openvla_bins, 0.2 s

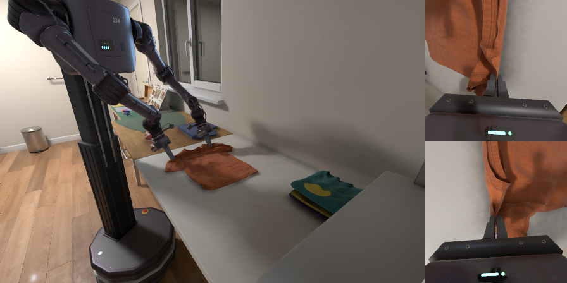R -220 85 1037, 48 85 20, 50 -8 -86, 3. L -17 23 1175, 37 93 1, -48 18 86, 3. Base. Camera 1305, -1 -92 -39

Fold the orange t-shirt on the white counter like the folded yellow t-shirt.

129 128 129 128 128 128 11 128 129 129 128 128 128 11 128 128 128
